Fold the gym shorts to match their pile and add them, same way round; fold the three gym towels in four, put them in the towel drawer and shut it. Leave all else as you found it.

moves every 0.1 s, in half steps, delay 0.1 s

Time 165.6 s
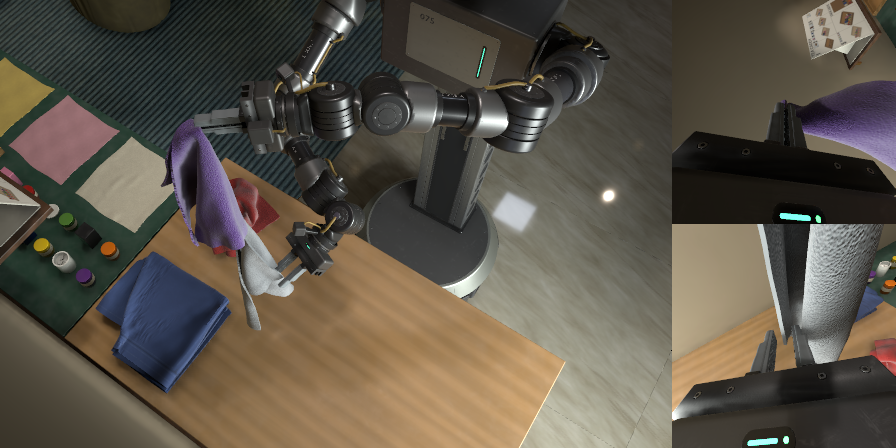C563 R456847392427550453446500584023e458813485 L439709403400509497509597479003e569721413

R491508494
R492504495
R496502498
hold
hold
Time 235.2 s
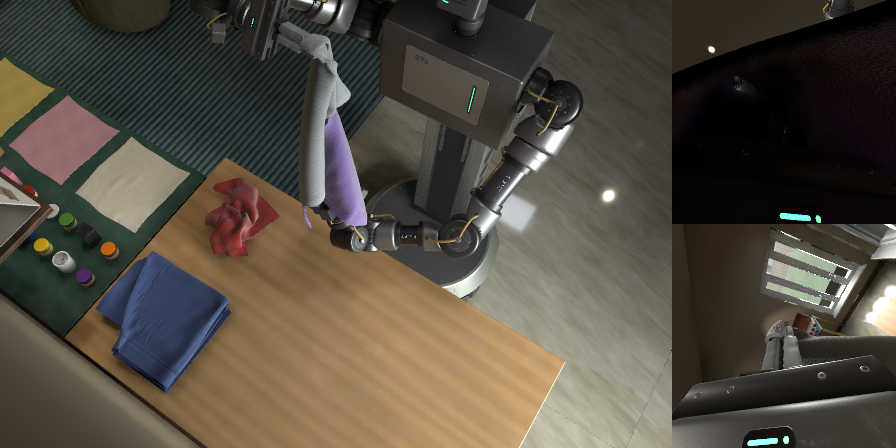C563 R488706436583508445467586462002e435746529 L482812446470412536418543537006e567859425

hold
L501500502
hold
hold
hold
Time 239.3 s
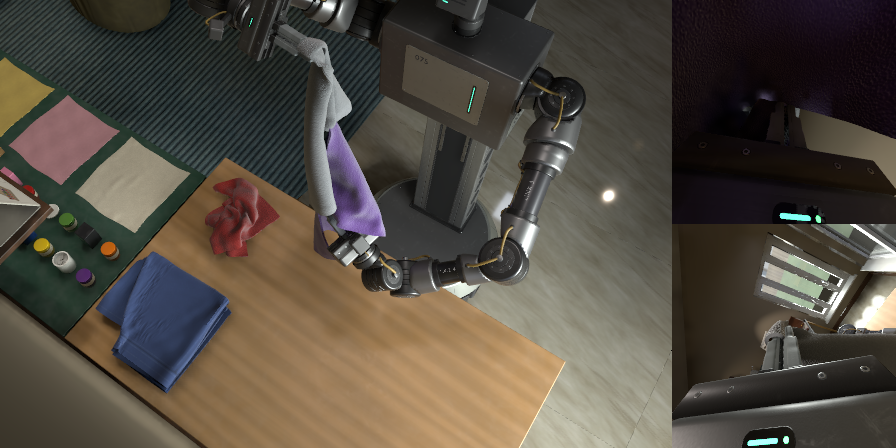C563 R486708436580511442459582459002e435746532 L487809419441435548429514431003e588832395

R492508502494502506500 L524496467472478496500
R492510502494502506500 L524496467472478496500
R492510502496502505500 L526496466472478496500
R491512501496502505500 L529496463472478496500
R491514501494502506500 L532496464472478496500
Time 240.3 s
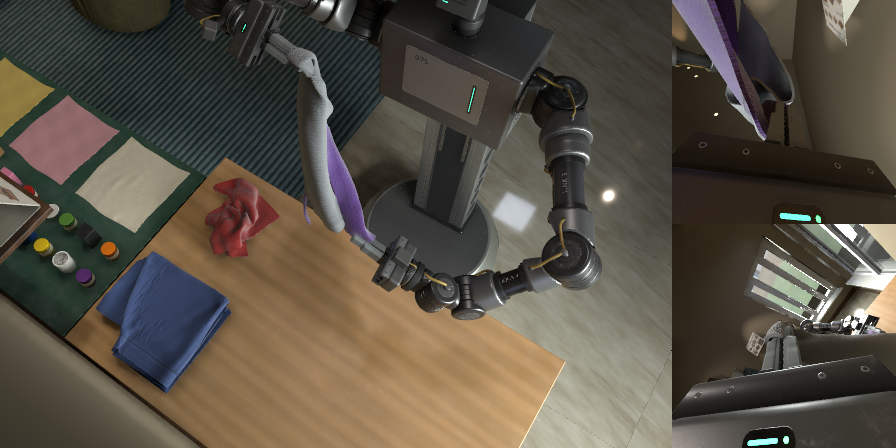C563 R480716436577515437449573455002e433747537 L504808400418466545460478411003e616803384

R479538501493506516500 L557496463471486487500e585454502
R477552500493506519500 L567496460472488484500e595456510
R472566500492506521500 L575494457472488482500e599456513
R468576501493506523500 L578494455471488480500e601460520
R467584499495506522500 L576496456470488481500e597464528
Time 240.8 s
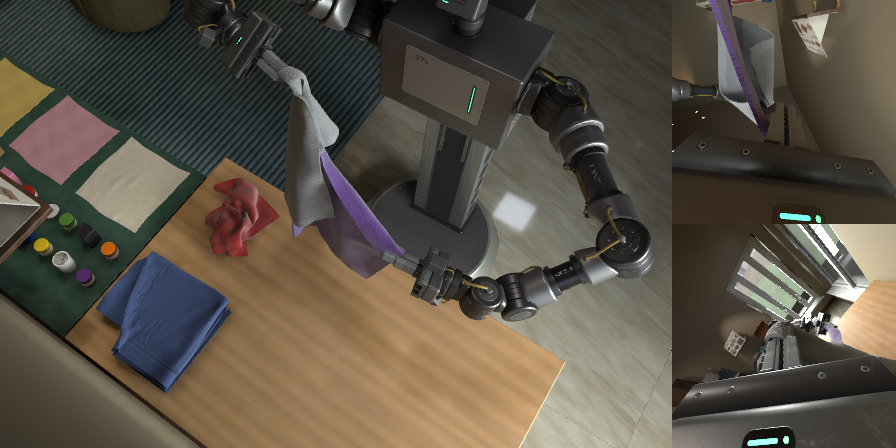C563 R474730436570523432435560453002e431749544 L521807389409489541467460414003e641792386

R468584498494504520500 L573496458471488483500e583464529
R473586498494504520500 L568498461472490482500e569464528
R477584497494504520500 L559500466475490482500e562476528
R482582497496504521500 L552498473482492485500
R485582498498504520500 L548498475486496488500
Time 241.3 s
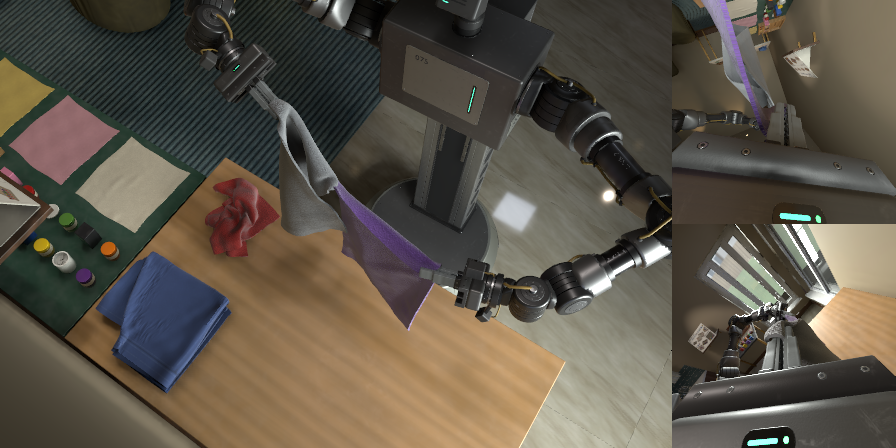C563 R467753435563531429424545453002e428754549 L538806380406511532467447422003e659785393

R487582498500504519500 L543498479488498488500
R487586498499502517500 L540498481488498488500e528496516
R487590498500502519500 L538500482488496488500e529494517
R487588498500502519500 L536500483488496488500
R490584499498502520500 L536498485489498490500
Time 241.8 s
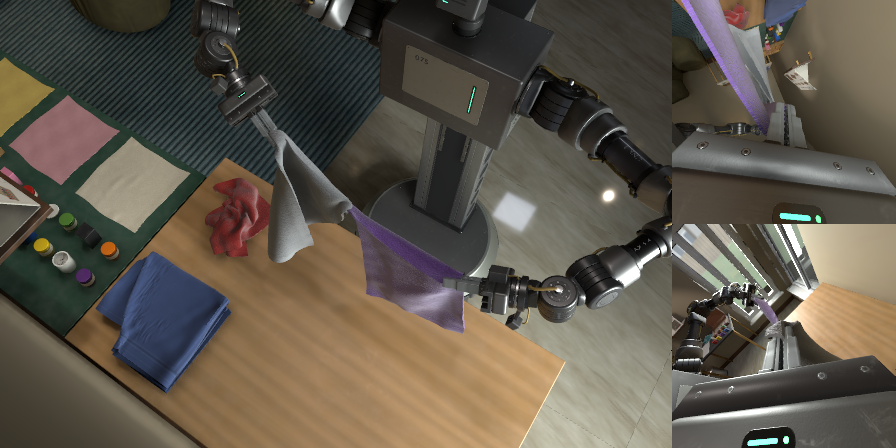C563 R464778435554542427416530455002e425758551 L549806374407525527463442427003e666782398

R490586499499502517500 L534498486491498489500
R490588499499502517500 L532500487491496489500e516498511
R490584499499502514500 L528500488491498489500e515500510
R493578500501500513500 L524500490494498490500
R495570499502500511500e495510491 L521498492495498491500
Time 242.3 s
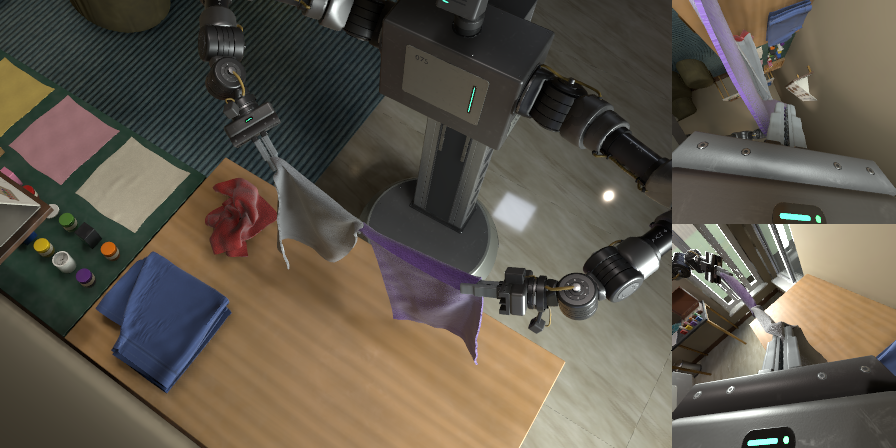C563 R462797434548547426412519455002e423764551 L556806371409534523460441430003e671780401

R496556500501500509500 L516500495
R496538500500500507500 L512500497498500497500
R498520501 L506500499498500497500
R500506500
hold
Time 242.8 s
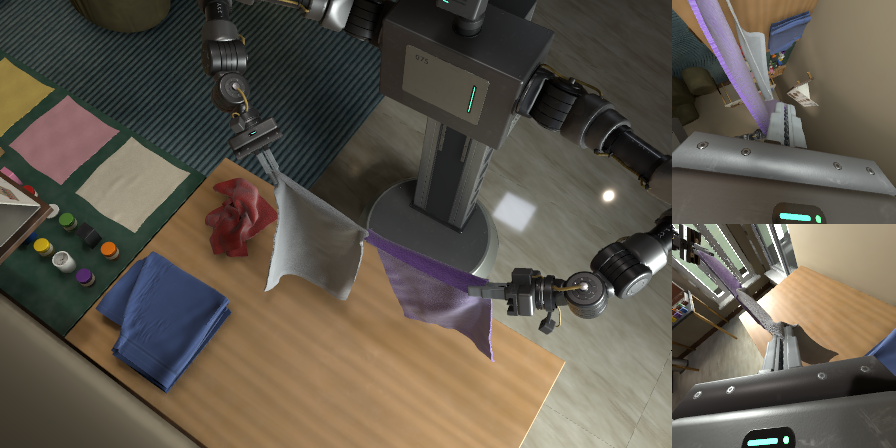C563 R461806434546550427412515456002e422765549 L559806370410538521459441431003e672779402

hold
hold
hold
hold
hold
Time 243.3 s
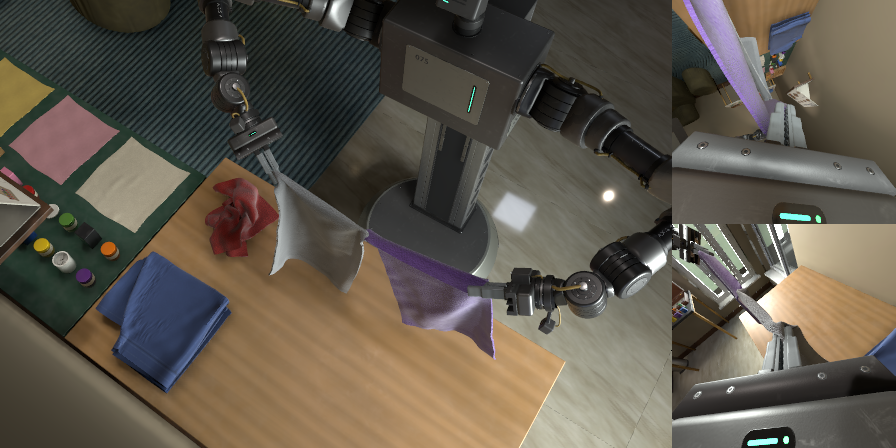C563 R461806434546550427412515455002e422765549 L559806370410538521459441431003e672779402

hold
hold
hold
hold
hold
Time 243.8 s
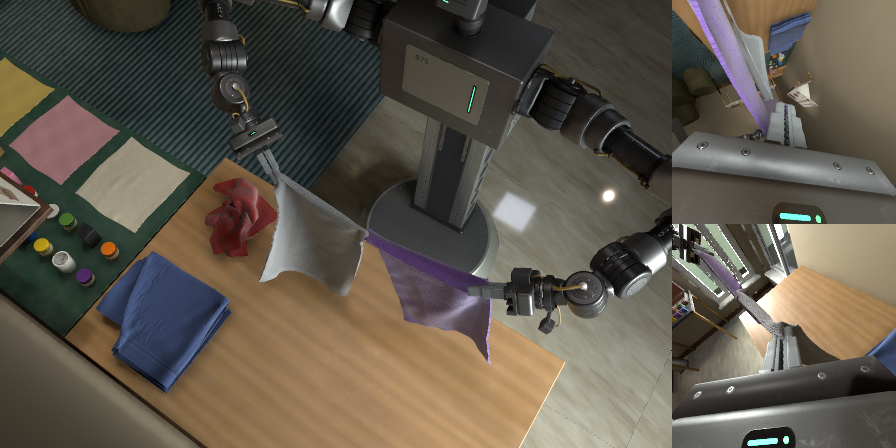C563 R461806434546550427412515455002e422765549 L559806370410538521459441431003e672779402

hold
hold
hold
hold
hold
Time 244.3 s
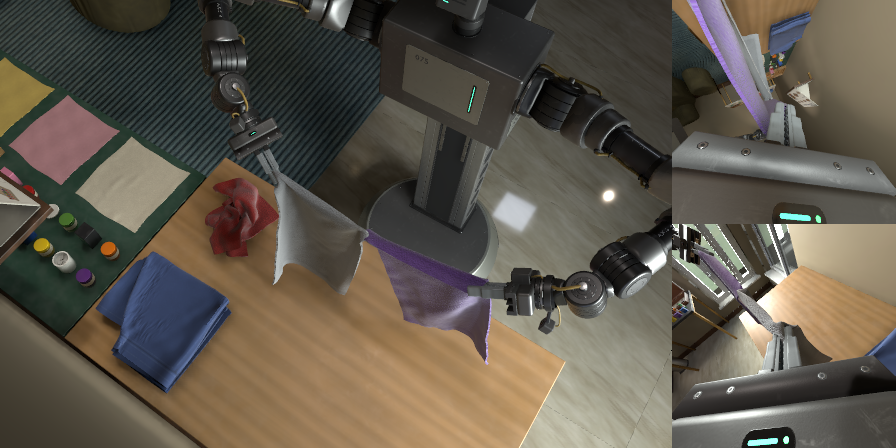C563 R461806434546550427412515455002e422765549 L559806370410538521459441431003e672779402

hold
hold
hold
hold
hold
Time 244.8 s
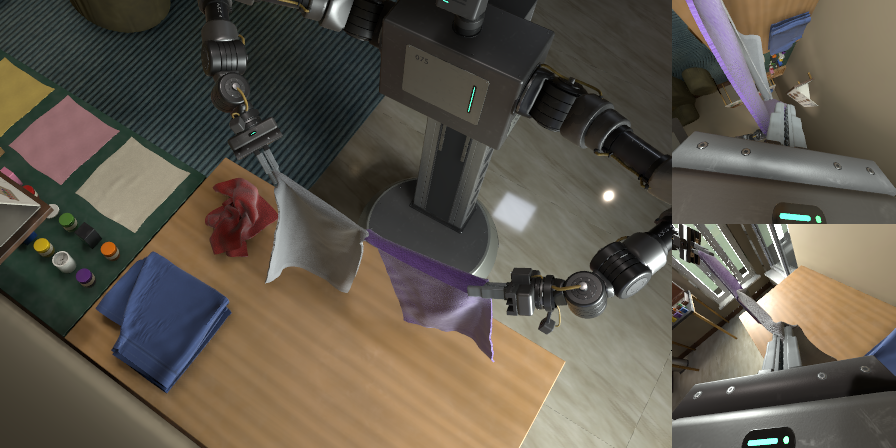C563 R461806434546550427412515455002e422765549 L559806370410538521459441431003e672779402

hold
hold
hold
hold
hold
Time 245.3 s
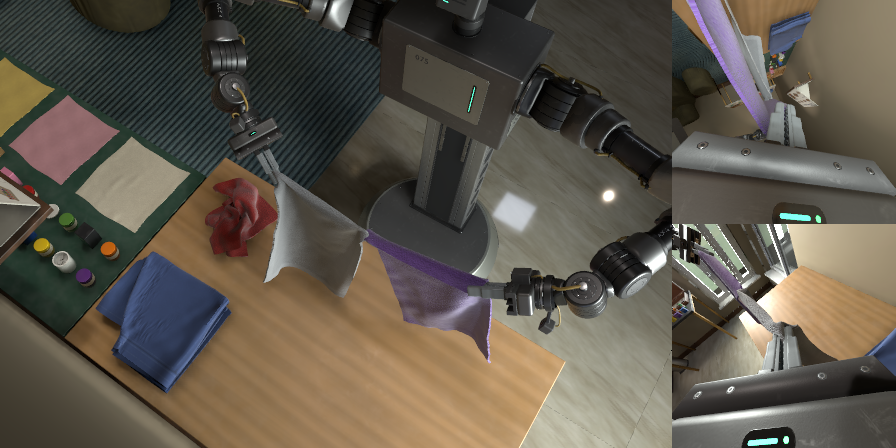C563 R461806434546550427412515455002e422765549 L559806370410538521459441431003e672779402

hold
hold
hold
hold
hold
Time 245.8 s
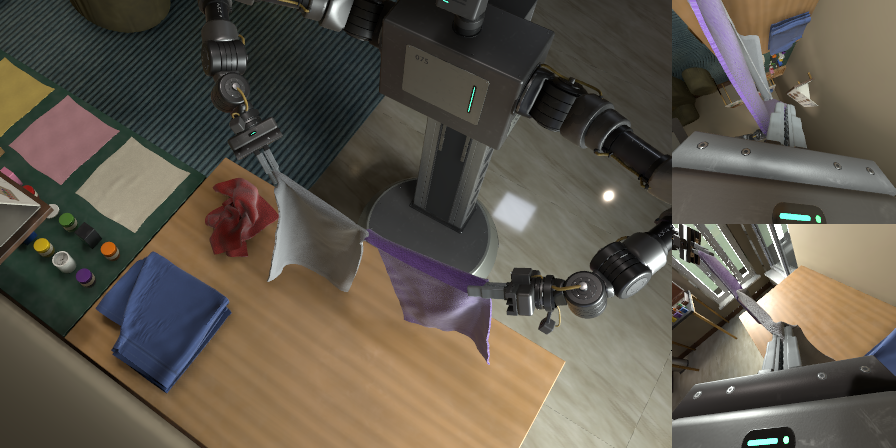C563 R461806434546550427412515455002e422765549 L559806370410538521459441431003e672779402

hold
hold
hold
hold
hold
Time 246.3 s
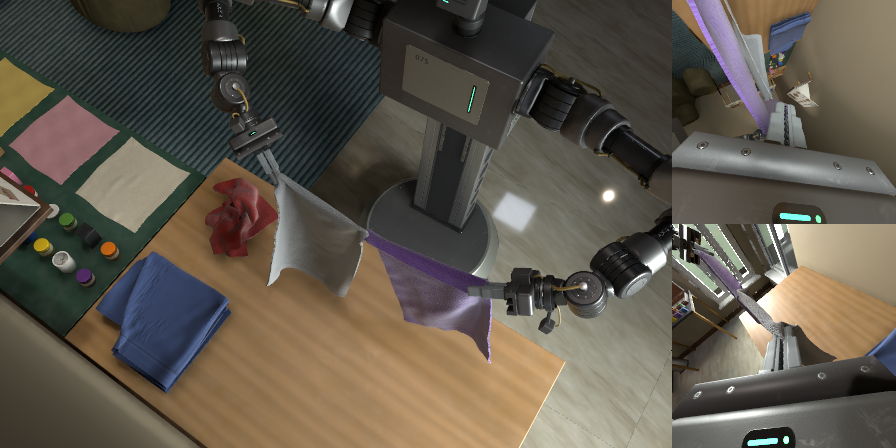C563 R461806434546550427412515455002e422765549 L559806370410538521459441431003e672779402

hold
hold
hold
hold
hold
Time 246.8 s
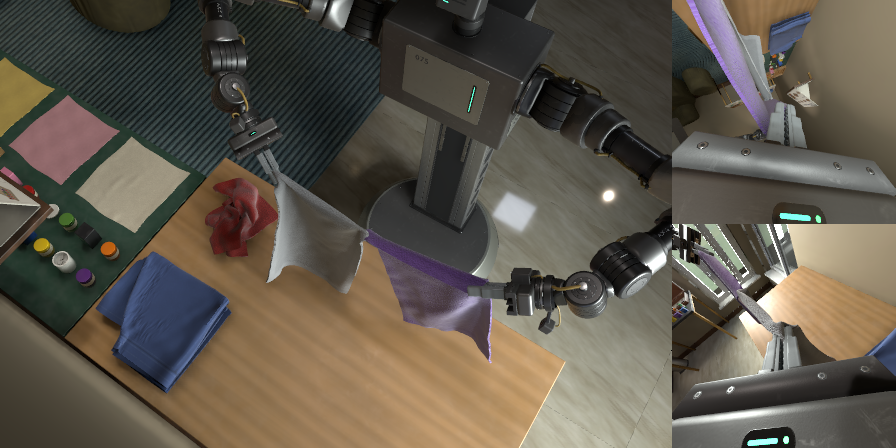C563 R461806434546550427412515455002e422765549 L559806370410538521459441431003e672779402

hold
hold
hold
hold
hold
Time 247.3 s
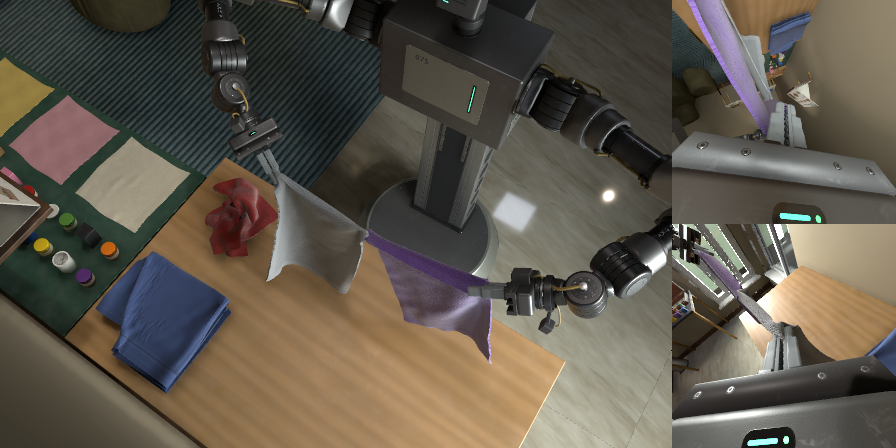C563 R461806434546550427412515455002e422765549 L559806370410538521459441431003e672779402

hold
hold
hold
hold
hold
R499496503 L500496500
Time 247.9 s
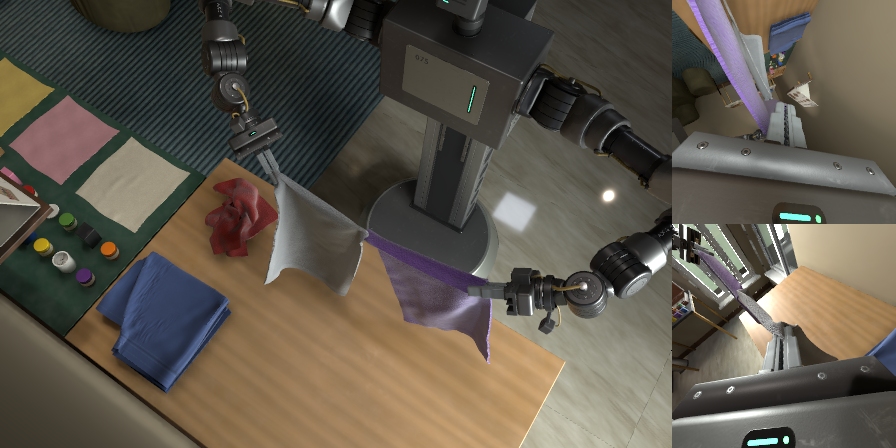C563 R461806434546550427412515455002e422765549 L559806370410538521459441431003e672779402

R499484503e501484502 L500484500e501486502
R500466500e501466502 L501466502e501470502
R500452500e502454499 L501452502e501458502
R501448502e501454502 L503446501e501454502
R501452502e501458502 L501452502e501456502
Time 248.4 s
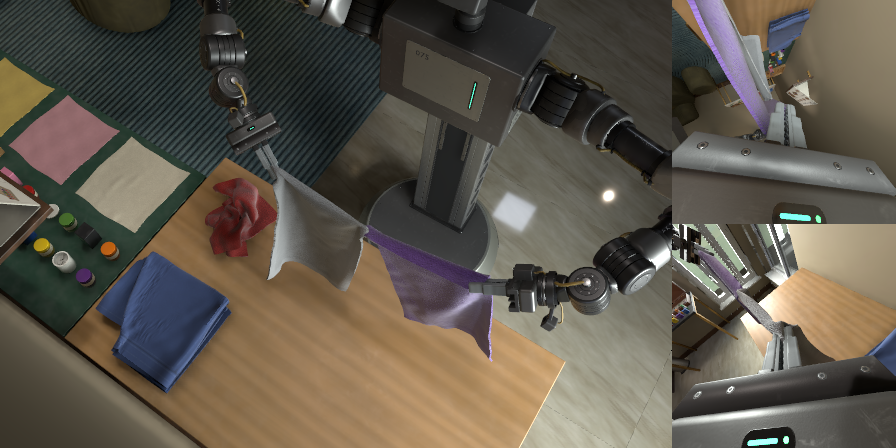C563 R461799434546550427412515455002e423757549 L559799370410538521459441431003e672771402

R498458501e501460502 L500460500e500460500
R498462501e498462501 L500464500e500462500
R500470500e497464499 L500470500e502462499
R500482500e497474499 L501482502e502474499
Le503490501
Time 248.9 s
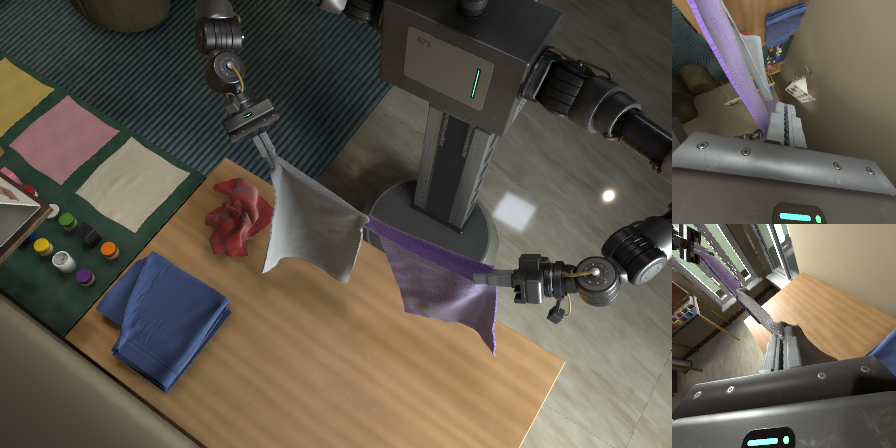C563 R461789434546550426412515456002e422747549 L559789370410538521459441431003e672762402

hold
hold
hold
L500498500
hold
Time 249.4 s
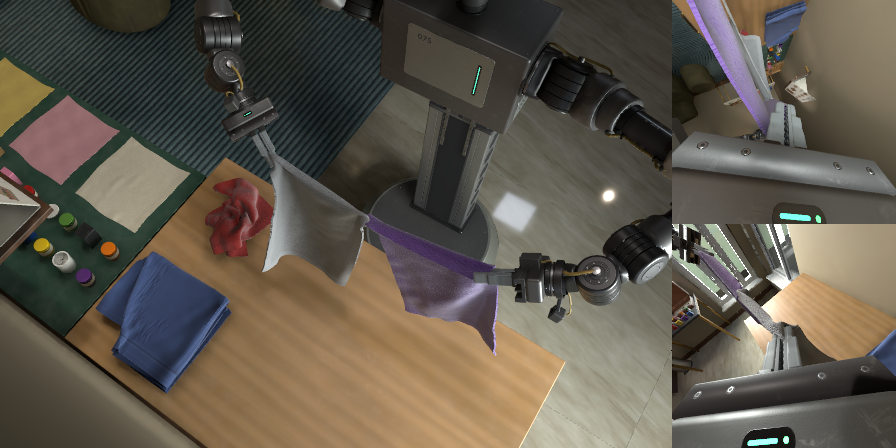C563 R461789434546550427412515455002e422748549 L559789370410538521459441431003e672762402

hold
R497502495 L499502494
R494506490 L496506486
R489512481 L492512479
R483514475 L491514473
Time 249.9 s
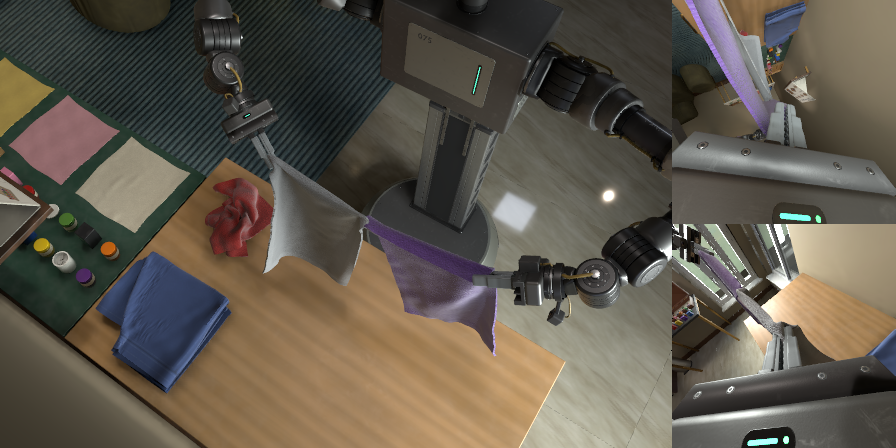C563 R460790432546550427412515455002e422748547 L558790368410538521459441431003e670762400

R481516472 L487518468
R481516469498502501500 L485518464498500501500
R480518468 L487520463
R481518469 L488518465
R480518470 L487518463
